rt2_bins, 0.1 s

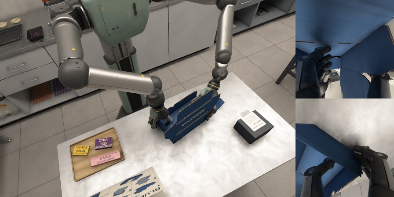R 504 -59 41, 5 6 -100, -73 -68 -7, 42, tips 0 -27 143, 23 29 145, 0 33 146, -23 36 146. L 574 141 41, 30 -73 -61, 95 28 14, 69, tips 0 45 145, 23 -42 147, 0 -42 147, -23 -42 147. Base. Camera 896 -281 867, -56 24 -80, 52 85 -11

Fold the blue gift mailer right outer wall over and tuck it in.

0 127 128 128 123 127 132 176 128 127 128 128 130 129 128 131 128 128 132 128 128 128 128 128 128 128 125 128 128 128 128 128 128 128 128 128 128 128 128 128 128 128
